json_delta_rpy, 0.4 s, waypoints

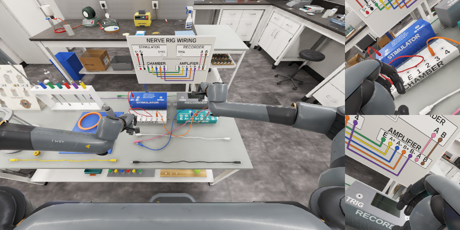R 642 -161 179, 23 9 -97, 97 -14 22, 27, tips 16 25 123, 25 68 124, 6 69 125, -13 41 66. L 467 210 113, 4 -1 -100, -100 -5 -4, 9, tips 18 -29 108, 26 -64 109, 6 -44 75, -13 -40 66. Base. Head 0 52. Camera 126 0 662, 62 0 -79, 0 -100 0

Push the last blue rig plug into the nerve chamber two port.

{"right": {"position": {"x": -65.1, "y": 76.5, "z": 9.2}, "rotation": {"roll": 9.1, "pitch": -2.3, "yaw": 3.9}, "thumb": {"thumb_x": 0.1, "thumb_y": -0.4, "thumb_z": 0.0}, "index": {"index_x": 0.5, "index_y": -0.1, "index_z": 0.0}, "middle": {"middle_x": 0.0, "middle_y": -0.2, "middle_z": 0.0}, "ring": {"ring_x": -0.1, "ring_y": -0.5, "ring_z": 0.6}}, "left": {"position": {"x": -9.4, "y": -5.9, "z": -15.9}, "rotation": {"roll": -0.2, "pitch": -1.9, "yaw": -9.3}, "thumb": {"thumb_x": -0.1, "thumb_y": 0.4, "thumb_z": 0.0}, "index": {"index_x": -0.5, "index_y": -0.7, "index_z": -0.7}, "middle": {"middle_x": 0.0, "middle_y": -0.1, "middle_z": -0.1}, "ring": {"ring_x": -0.1, "ring_y": -0.1, "ring_z": -0.3}}}
